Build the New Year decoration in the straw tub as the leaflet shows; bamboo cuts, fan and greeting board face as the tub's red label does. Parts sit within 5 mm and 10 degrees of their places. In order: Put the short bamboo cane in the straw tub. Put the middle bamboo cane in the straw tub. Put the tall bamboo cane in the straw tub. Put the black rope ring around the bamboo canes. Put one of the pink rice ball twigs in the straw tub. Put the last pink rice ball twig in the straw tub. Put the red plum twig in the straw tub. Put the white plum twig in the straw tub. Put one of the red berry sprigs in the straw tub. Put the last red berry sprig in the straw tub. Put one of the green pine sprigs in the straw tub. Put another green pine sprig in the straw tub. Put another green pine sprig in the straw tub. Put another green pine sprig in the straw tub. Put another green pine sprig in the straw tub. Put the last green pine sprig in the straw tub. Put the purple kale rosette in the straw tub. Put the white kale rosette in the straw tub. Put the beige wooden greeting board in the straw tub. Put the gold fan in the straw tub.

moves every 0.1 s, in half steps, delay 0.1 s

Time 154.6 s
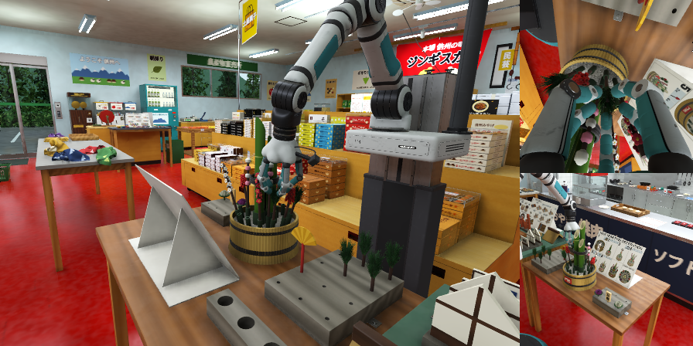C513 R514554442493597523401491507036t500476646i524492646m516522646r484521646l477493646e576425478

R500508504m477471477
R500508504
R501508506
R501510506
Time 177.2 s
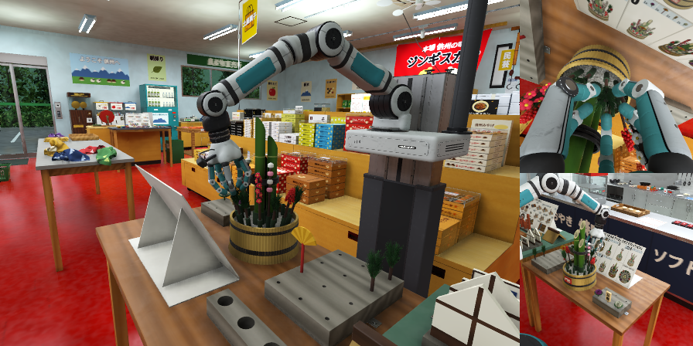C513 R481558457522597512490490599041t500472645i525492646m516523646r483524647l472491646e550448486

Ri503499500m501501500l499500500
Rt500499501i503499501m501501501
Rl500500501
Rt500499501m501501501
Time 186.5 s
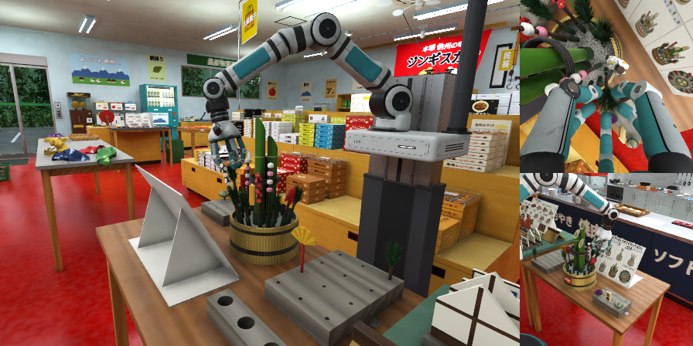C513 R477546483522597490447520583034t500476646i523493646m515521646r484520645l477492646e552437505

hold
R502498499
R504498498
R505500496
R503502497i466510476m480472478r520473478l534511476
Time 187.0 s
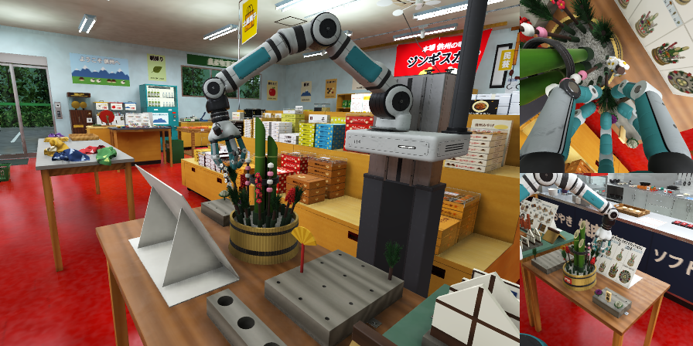C513 R477546482522597490447520583034t500476646i523493646m515521646r484520645l477492646e552436505

R504504498
R504506500
R504508500
R504508500
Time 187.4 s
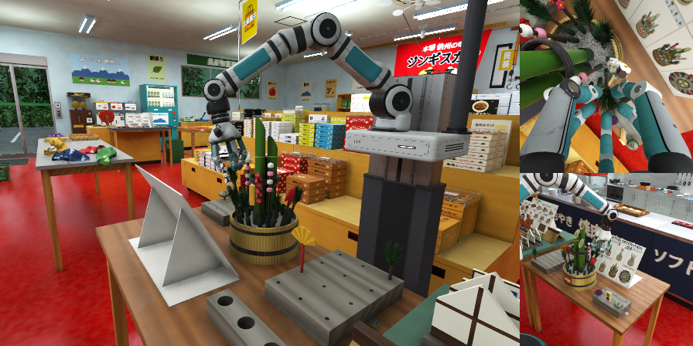C513 R478548482522597490447520583034t500477646i523493646m515521646r485521645l477493646e552437504

R504508500
R504508500
R504508500
R504508500
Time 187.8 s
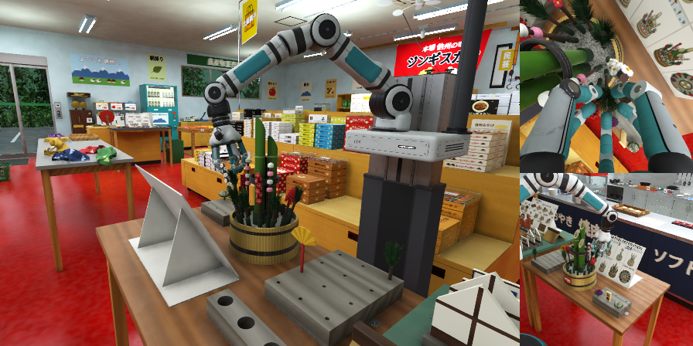C513 R478550482522597490447520583034t500477646i523493646m515521646r485521645l477493646e551437504

R504510500
R504510500
R504508500
R504508500
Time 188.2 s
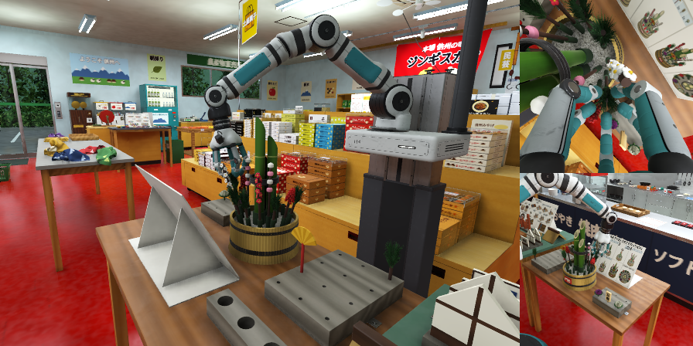C513 R479553481522597490447520583034t500477646i523493646m515521646r485521645l477493646e551438504

R504508500
R504508500
R504508500
R504508500
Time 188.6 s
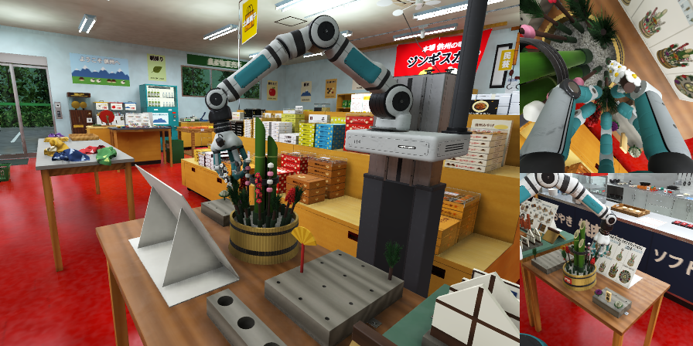C513 R480555481522597490447520583034t500477646i523493646m515521646r485521645l477493646e550439504

R504508500
R504508500
R504508500t500519490i473508483m485478485r515478485l527508483
R503506501t500507497i490503496m494492496r506492496l510503496
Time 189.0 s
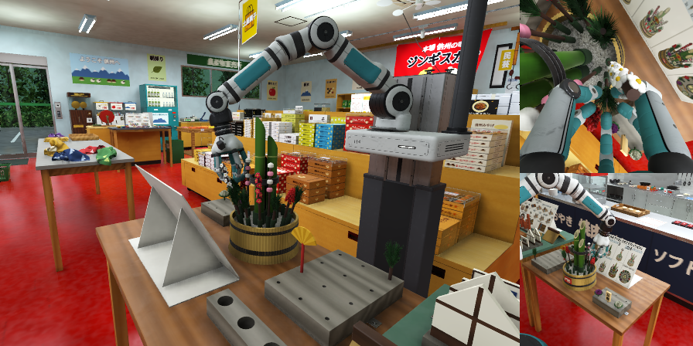C513 R480557481522597490447520583034t500476646i523493646m515521646r485521645l477493646e550439504

R503502501t500499500i500500501m500500501r500500501l500500501
Ri501500500m500501500r500501500l499500500
Rt500500499r500500499
Rt500500499i500500499m500500499r500500499l500500499
Rt500498499i502499499m501502499r499502499l498499499
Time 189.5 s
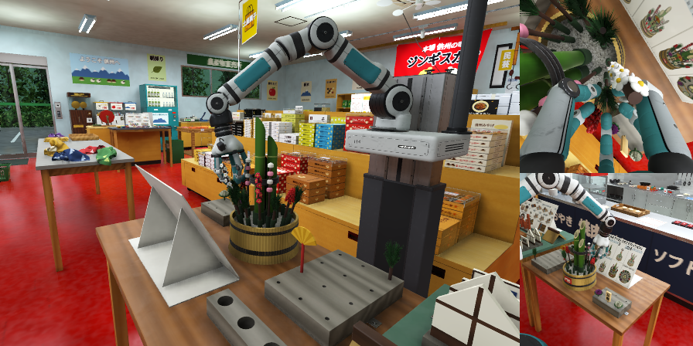C513 R480558481522597490447520583038t500474646i525492647m516522647r484523646l474492647e549440504

Rt500495500i505498499m503504500r497504500l495498499
Rt500494500i506498499m504505500r497505500l494498499
Rt500496501i504499500m502503501r498503501l496499500
Rm500500501r500500501
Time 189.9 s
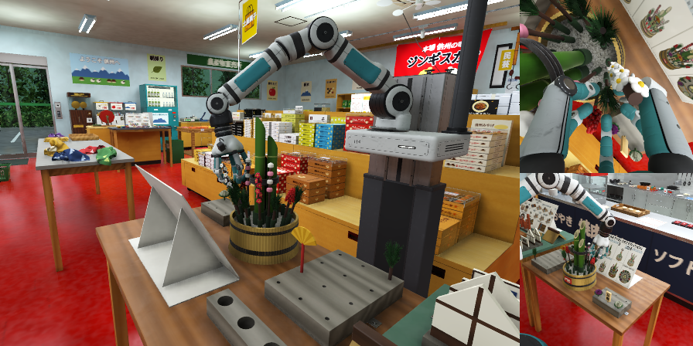C513 R480558481522597490447520583046t500470646i529491646m518526646r481526646l471491646e549440503

R501496502i500500501l500500501
R497480503
R493462503
R491450504
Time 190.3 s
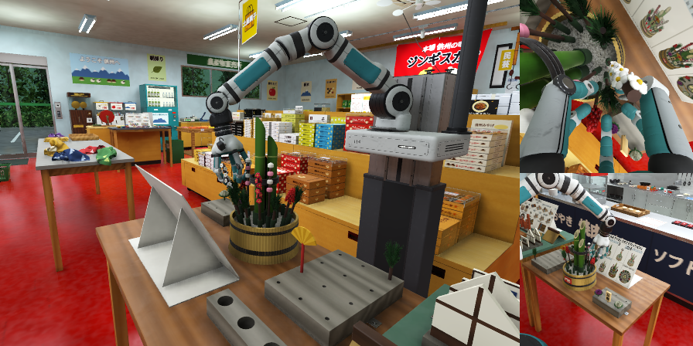C513 R480556481522597490447520583048t500468646i531490647m519526647r481526647l469490647e550439504

R490446507
R489440505
R489436500500498500500
R488436479501494502500
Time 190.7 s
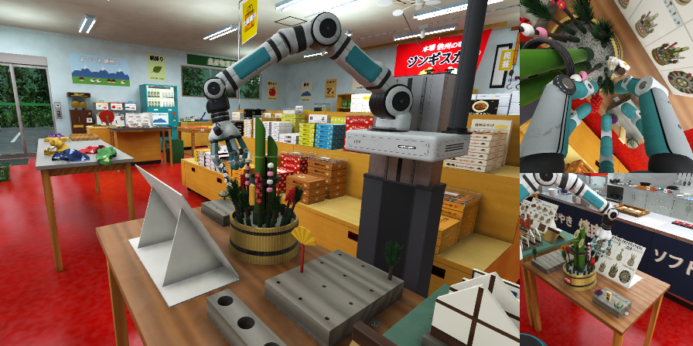C513 R477545482522597490447520583047t500468646i530490647m518526647r481526647l469490647e552436505

R490442454501488502500
R498456426502484504500
R506470410502480505500
R517480400502478505500
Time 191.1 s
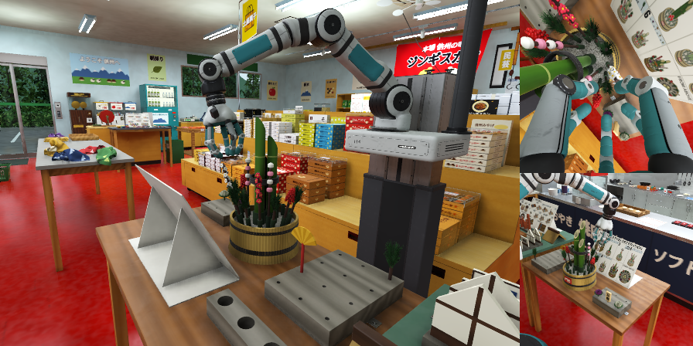C513 R475533473521598493441519578047t500468646i530490647m518526647r481526647l469490647e554434501

R528488402501478506500t500498500i501499500m501501500r499501500l499500500
R545494410500476504500t500497500i503499500m502503500r498502500l497499500
R561498420502476504500
R572500430502478504500
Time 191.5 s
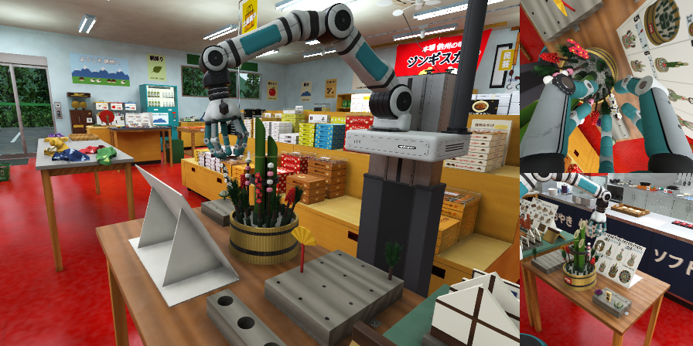C513 R481530451518598497427515567050t500467646i531490647m519526647r481526647l469490647e558434491

R582502439500478504500r499501500
R588506447500476504500
R591508453500476504500
R591512459499478503500
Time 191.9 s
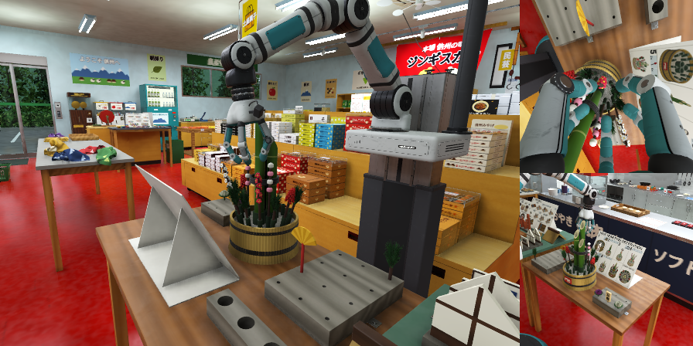C513 R498531437514599501416511553054t500465646i533489647m520528647r479528647l466489647e568427485

R593516463499478503500
R593520463499478503500
R594522464499478503500
R593524467499478503500
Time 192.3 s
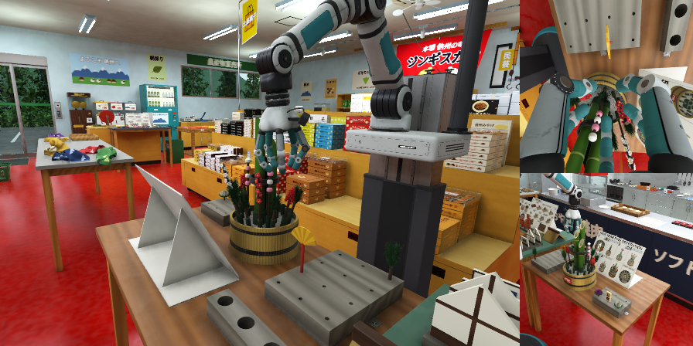C513 R518535428511599504408509537054t500465646i533489647m520529647r479528647l466489647e579421482

R593526467497478503500
R592526470497478503500
R592526470497478503500
R592528472496478502500
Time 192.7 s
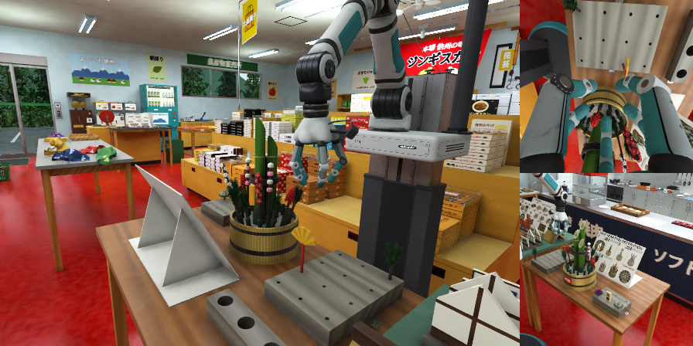C513 R539541420507600504402506521054t500465646i533489647m520529647r479528647l466489647e588418479

R592530472496478502500
R592532472497478503500
R593534473497478503500
R590536475495478502500
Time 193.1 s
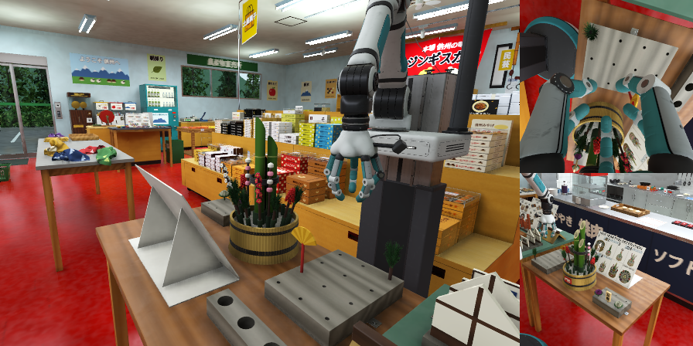C513 R559549413504600504400503504054t500465646i533489647m520529647r479528647l466489647e596417476

R586540477495478502500
R574544480496482502500
R557546485496486502500
R534542493496492502500
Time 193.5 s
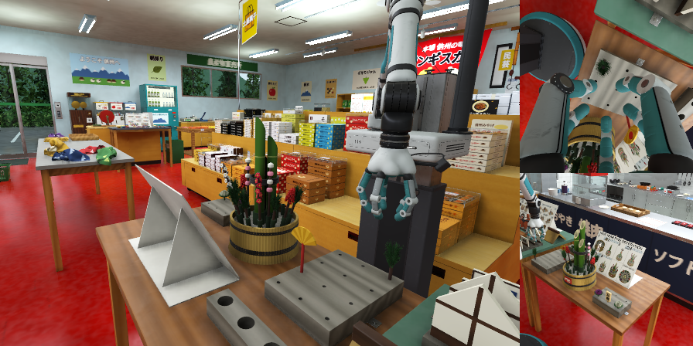C513 R578558407501600501401501488054t500465646i533489647m520529647r479528647l466489647e602419469

R515534500498496501500
R504518500
hold
hold
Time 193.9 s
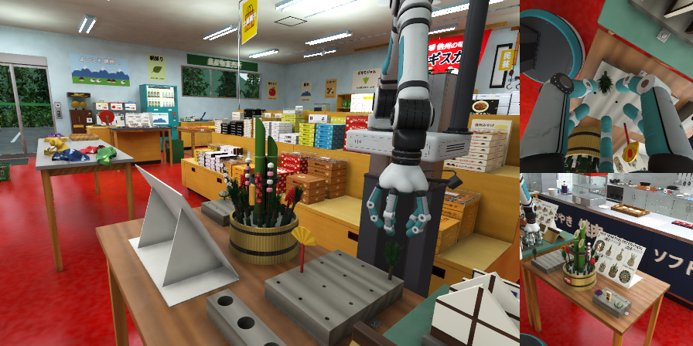C513 R583566406500600500401500484054t500465646i533489647m520529647r479528647l466489647e603422465

hold
hold
hold
R501518506
R501536508
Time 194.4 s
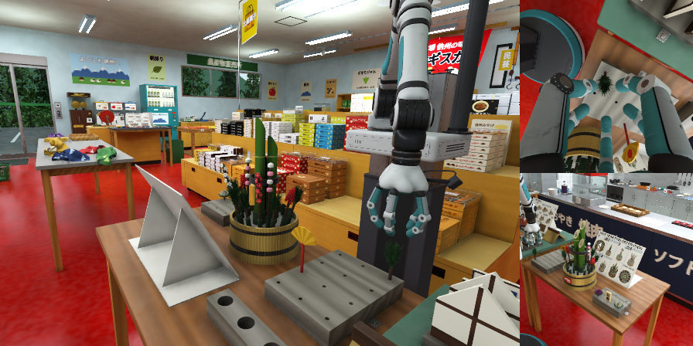C513 R583566406500600500401500484054t500465646i533489647m520529647r479528647l466489647e603422465

R502546505
R501544502t500501500i498501500m498497500r502498500l503501500
R501536502t500505500i495502500m496495500r504496500l506502500
R499526503r503496500
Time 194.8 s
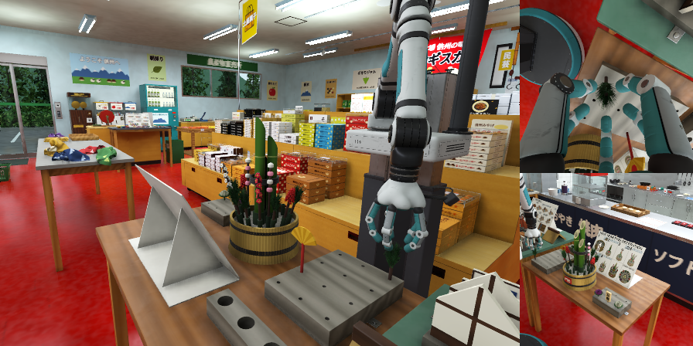C513 R583576406500600501401500484052t500466646i533489647m520528647r480527647l467490647e601427459

R502512504t500505501i495502500m496495500r503495500l506502500
R502502504t500505500i495502499m496495499r503495499l506502499
Rt500505500i495502500m496494500r503495500l506502500
Rt500506500i495501500m497495500r503496500l506502500
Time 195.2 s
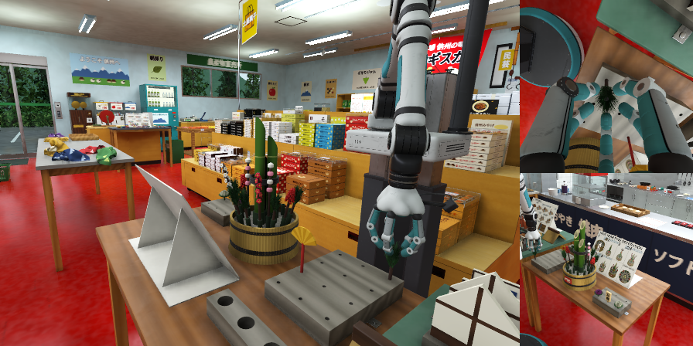C513 R583579407500600500401500484039t500472647i527492647m516522647r484522647l474492647e600429457

Rt500502499i499500499m499498499r501499499l502500499
Rt500511495i486504493m490487492r509488493l515505492
Rt500520488i473508483m482476481r516477483l527508482
R499494503t500526484i466511476m478469474r521471476l535511475
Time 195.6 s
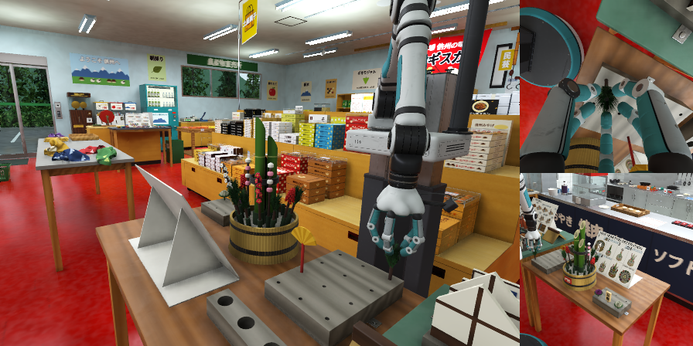C513 R583579407500600500401500484035t500474647i525492646m515521647r485520646l476492647e600429457

R499476503i467511477r520472477
R501454502m479471475l533510477
R501440502
R500436504
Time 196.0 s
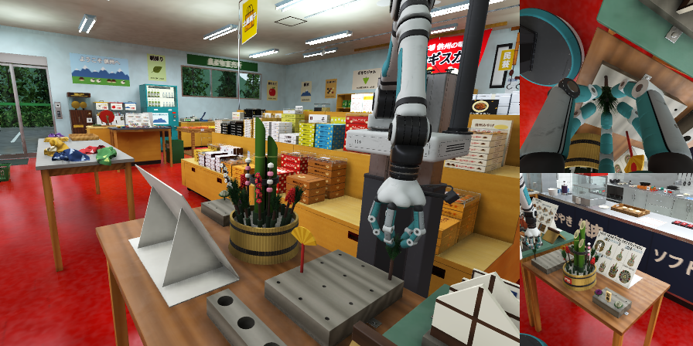C513 R583572406500600500401500484033t500475646i524493645m515520646r486520646l477493646e601426460

R492432512
R485428524501498497500
R469430547499496494500
R455436566499496494500
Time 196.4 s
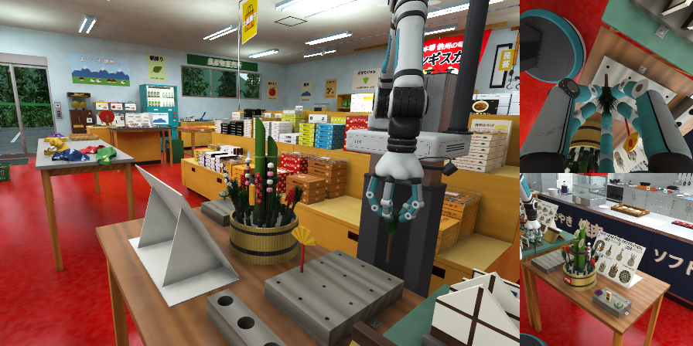C513 R580557410501600500402501483033t500475646i524493645m515520646r486520646l477493646e603418470

R448442578499494494500
R447446581499494494500
R445452582499494494500
R446454584498494495500
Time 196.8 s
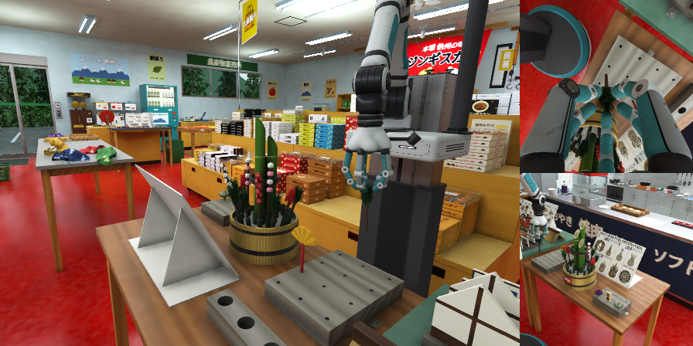C513 R569545426506600498402506479033t500475646i524493645m514520646r486520646l477493646e602410486

R446456586498494495500
R445458588498494495500
R445460586498494495500
R445462588498494495500
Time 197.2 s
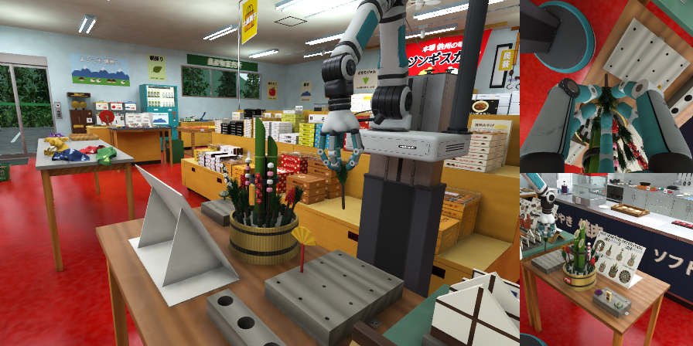C513 R557535445511599496404510474033t500475646i524493645m514520646r486520646l477493646e604406500

R445462588496494495500
R443464589497494497500
R442468590497494497500
R438472587497494497500t500524486i468511479m478471475r519472478l533509477
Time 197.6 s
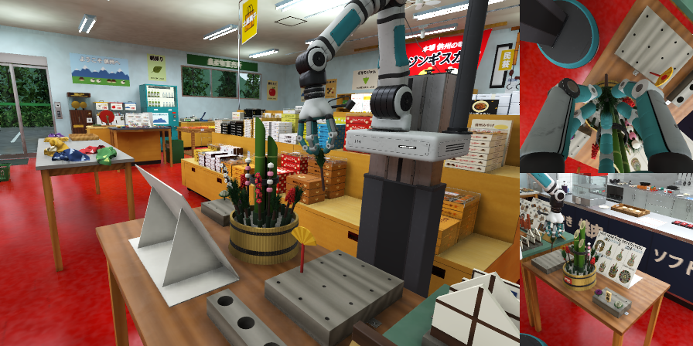C513 R545528464515599492406512469033t500475646i524493645m514520646r486520646l477493646e606404508

R430482584496496500500
R424494580493496503500
R419506574494496505500
R417516568494496505500
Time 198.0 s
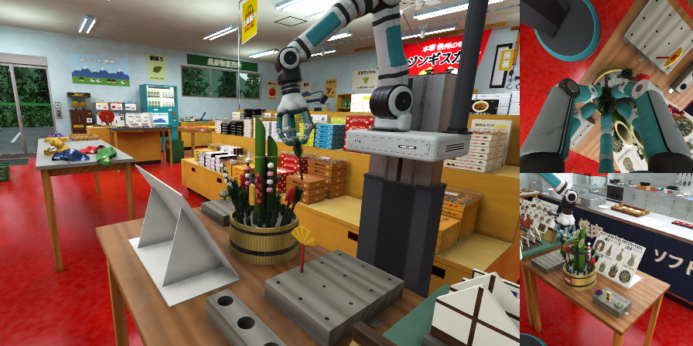C513 R529525481515598487407510465033t500475646i524493645m514520646r485520646l476493646e601405511

R414524563493496508500
R413532559491496509500
R415540556491496509500
R420546551493498510500
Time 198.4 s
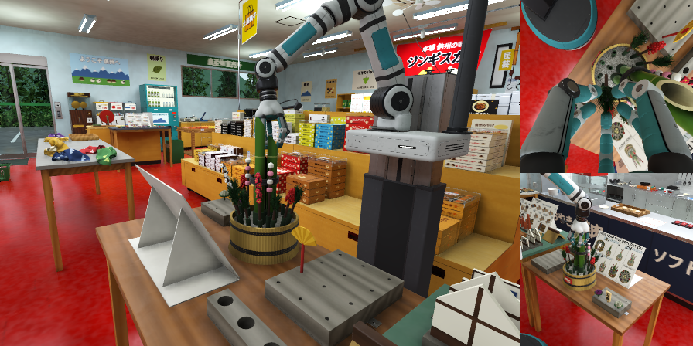C513 R510530494511597481408503462033t500475646i524493645m514520646r485520646l476493646e587409514

R439552536495498509500
R461558520496498506500
R482552504498500505500
R497540497
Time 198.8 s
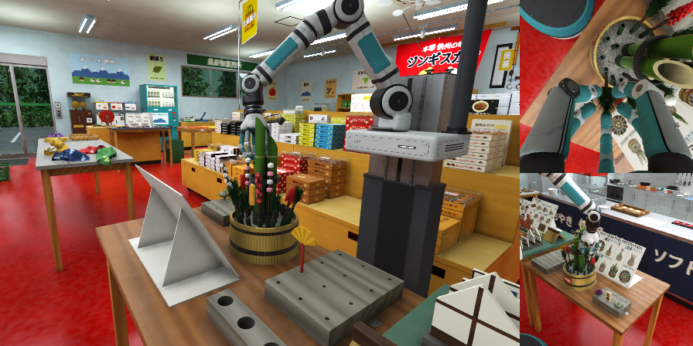C513 R498542501507597477408498460033t500475646i524493645m514520646r485520646l476493646e573416516

R505520496
hold
hold
hold
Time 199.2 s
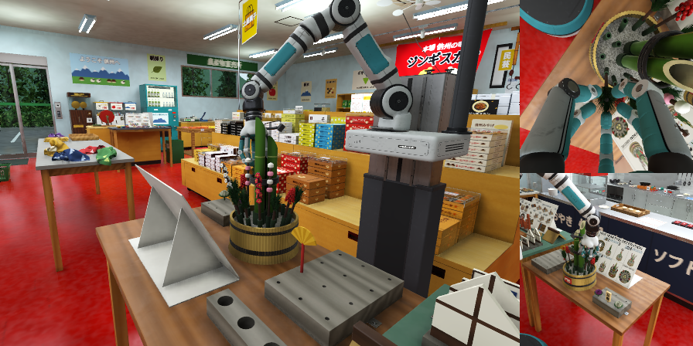C513 R498546500506597477408497461033t500475646i524493645m514520646r485520646l476493646e570418516

hold
R500502500
R499506498
R501508497
R504508498
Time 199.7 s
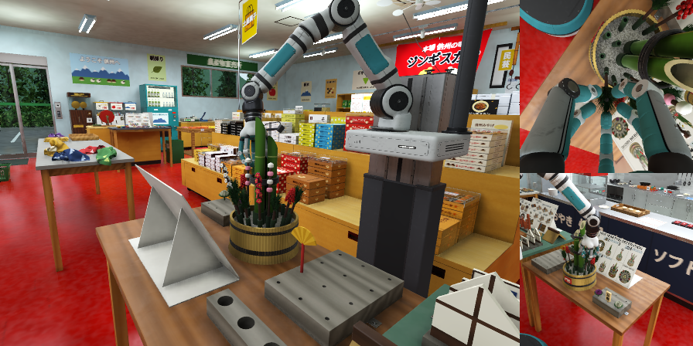C513 R498548500506597477408497461033t500475646i524493645m514520646r485520646l476493646e570418516

R504508498
R504508498
R502510499
R502510499
